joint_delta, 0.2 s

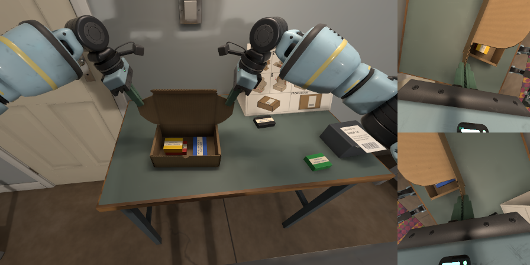R joints 110 32 -71 77 90 -89 -30, 614 -156 184, 9 29 -95, 96 -27 1, 2. L joints 116 25 -81 62 99 -86 -48, 642 136 185, 3 -31 -95, -100 -8 -1, 2. Torso joints 418. Base. Head -6 47. Camera 187 -9 505, 68 -7 -73, -11 -99 0

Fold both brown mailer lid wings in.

R497513500541484509585498 L499524498554486518588498 B500500500
